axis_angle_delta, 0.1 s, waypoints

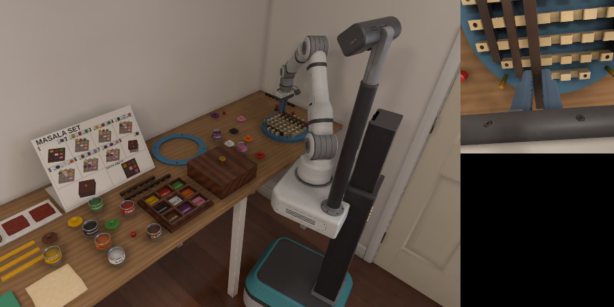R 414 -413 948, 0 0 -100, 26 97 0, 11. Base. Camera -233 1211 1859, 42 -70 -58, -84 -54 5

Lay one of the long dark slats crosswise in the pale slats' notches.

position: 0.0 0.0 -2.6; rotation: 0.17 0.31 0.94 0.2; gripper: 0.0
base: 0.0 0.0 0.1
